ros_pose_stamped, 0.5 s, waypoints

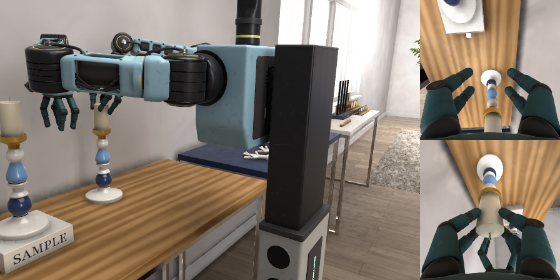R 559 41 310, 7 37 -93, -99 17 0, 27, tips 19 -22 130, 19 22 131, -19 23 131, -19 -23 131. L 560 196 280, 0 0 -100, 100 -6 0, 56, tips 19 36 131, 19 -36 131, -19 -36 131, -19 36 131. Base. Camera -385 826 485, 54 -81 -23, -83 -56 3
right_pose: {position: {x: 0.5591, y: 0.0410, z: 0.3104}, orientation: {x: -0.633, y: 0.751, z: 0.122, w: 0.146}}
right_gripper: {position: 0.0272}
right_thumb: {thumb_x: 0.0188, thumb_y: -0.0217, thumb_z: 0.1305}
right_index: {index_x: 0.0186, index_y: 0.0218, index_z: 0.1306}
right_middle: {middle_x: -0.0186, middle_y: 0.0225, middle_z: 0.1307}
right_ring: {ring_x: -0.0186, ring_y: -0.0228, ring_z: 0.1306}
left_pose: {position: {x: 0.5598, y: 0.1961, z: 0.2797}, orientation: {x: 0.728, y: 0.685, z: -0.001, w: 0.002}}
left_gripper: {position: 0.0558}
left_thumb: {thumb_x: 0.0186, thumb_y: 0.0361, thumb_z: 0.1309}
left_index: {index_x: 0.0186, index_y: -0.0359, index_z: 0.1307}
left_middle: {middle_x: -0.0186, middle_y: -0.0362, middle_z: 0.1309}
left_ring: {ring_x: -0.0186, ring_y: 0.0356, ring_z: 0.1308}
base: {forward: 0.0000, left: 0.0000, turn_left: 0.000}

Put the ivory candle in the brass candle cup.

right_pose: {position: {x: 0.5594, y: 0.0409, z: 0.3060}, orientation: {x: -0.633, y: 0.751, z: 0.122, w: 0.146}}
right_gripper: {position: 0.0351}
right_thumb: {thumb_x: 0.0189, thumb_y: -0.0265, thumb_z: 0.1304}
right_index: {index_x: 0.0186, index_y: 0.0265, index_z: 0.1306}
right_middle: {middle_x: -0.0186, middle_y: 0.0273, middle_z: 0.1307}
right_ring: {ring_x: -0.0186, ring_y: -0.0276, ring_z: 0.1307}
left_pose: {position: {x: 0.5599, y: 0.1963, z: 0.2796}, orientation: {x: 0.728, y: 0.685, z: 0.000, w: 0.001}}
left_gripper: {position: 0.0560}
left_thumb: {thumb_x: 0.0186, thumb_y: 0.0362, thumb_z: 0.1309}
left_index: {index_x: 0.0186, index_y: -0.0365, index_z: 0.1307}
left_middle: {middle_x: -0.0186, middle_y: -0.0364, middle_z: 0.1309}
left_ring: {ring_x: -0.0186, ring_y: 0.0366, ring_z: 0.1309}
base: {forward: -0.0002, left: 0.0001, turn_left: 0.000}
